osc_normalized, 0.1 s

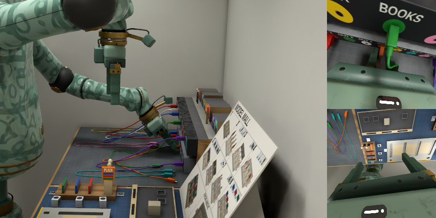R 325 -177 299, 0 0 -100, 0 -100 0, 110. L 576 256 31, 64 -10 -76, -15 -99 0, 22. Base. Camera 222 -1349 539, 19 96 -23, 98 -18 3

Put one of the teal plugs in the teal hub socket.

[0.000, 0.000, 0.000, 0.000, 0.000, 0.000, -1.00, -0.024, 0.002, 0.020, 0.000, 0.000, 0.000, 0.60, 0.000, 0.000, 0.000]
